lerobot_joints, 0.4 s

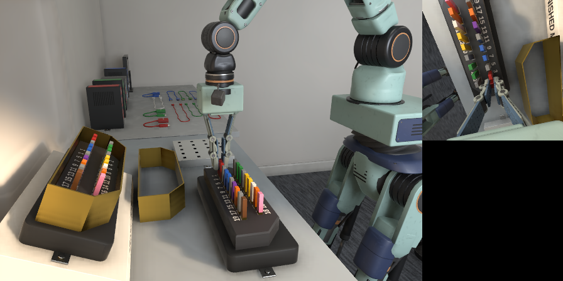R joints -15 34 -6 106 5 40 -83, 501 91 101, 0 0 -100, 100 -1 0, 9. Torso joints 426. Base. Camera 675 810 394, -20 -93 -31, -98 21 -1
{"j1.pos": -15.4, "j2.pos": 34.3, "j3.pos": -5.8, "j4.pos": 106.3, "j5.pos": 5.5, "j6.pos": 39.6, "j7.pos": -83.0, "grip.pos": 7, "t1.pos": 426.0, "forward.pos": 0.0, "left.pos": 0.0, "turn_left.pos": 0.0}

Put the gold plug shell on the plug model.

{"j1.pos": -15.4, "j2.pos": 34.3, "j3.pos": -5.8, "j4.pos": 106.3, "j5.pos": 5.5, "j6.pos": 39.6, "j7.pos": -83.0, "grip.pos": 14, "t1.pos": 426.0, "forward.pos": -0.1, "left.pos": 0.0, "turn_left.pos": 0.0}
